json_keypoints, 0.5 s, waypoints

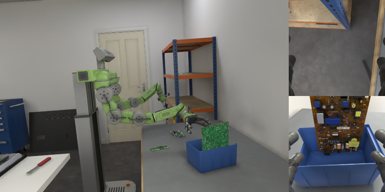R 669 -390 191, 25 -93 -27, -97 -25 -3, 108, tips 18 -62 147, 18 62 147, -18 62 147, -18 -63 147. L 589 472 154, 37 20 -91, 3 -98 -20, 126, tips 18 74 147, 18 -74 147, -18 -74 147, -18 74 147. Camera 338 -1460 555, 1 99 -14, 100 -2 -7
{"right": {"points": [639.4, -278.1, 223.9, 731.4, -373.5, 193.0, 607.3, -405.6, 188.7], "thumb": [18.3, -62.3, 146.9], "index": [18.4, 62.0, 146.7], "middle": [-18.4, 62.4, 147.1], "ring": [-18.4, -62.6, 147.0]}, "left": {"points": [544.6, 448.0, 262.9, 591.6, 400.6, 139.3, 586.6, 543.6, 168.9], "thumb": [18.4, 74.0, 146.6], "index": [18.4, -74.1, 146.5], "middle": [-18.4, -74.1, 146.5], "ring": [-18.4, 74.1, 146.5]}}

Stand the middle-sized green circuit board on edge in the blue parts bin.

{"right": {"points": [620.3, -180.0, 226.5, 689.5, -249.8, 142.7, 596.6, -269.3, 136.3], "thumb": [18.3, -49.4, 147.0], "index": [18.4, 39.4, 141.2], "middle": [-18.4, 41.4, 144.0], "ring": [-18.4, -41.6, 144.0]}, "left": {"points": [544.5, 448.2, 262.8, 591.6, 400.8, 139.2, 586.6, 543.8, 168.8]}}
